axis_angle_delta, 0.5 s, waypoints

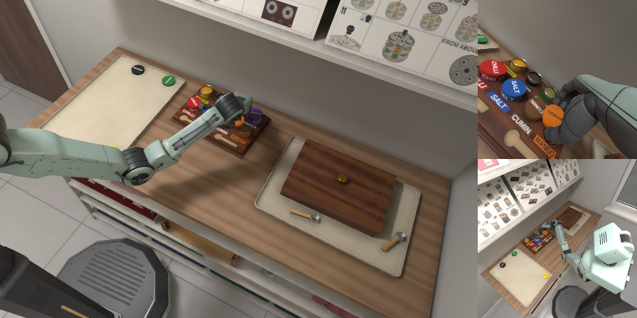R 681 -362 97, 10 1 -99, 99 3 10, 53, tips 20 19 148, 30 90 150, 8 91 150, -13 50 69. Base. Camera -111 -641 1075, 53 17 -83, 38 -92 5

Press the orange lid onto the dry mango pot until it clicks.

position: -0.3 -3.7 -0.7; rotation: -0.75 -0.57 -0.33 0.4; gripper: 3.8; thumb: 0.1 0.7 -0.1; index: 0.0 -0.3 0.0; middle: 0.0 -0.3 -0.1; ring: 0.0 0.0 0.1
base: 0.0 0.0 0.0
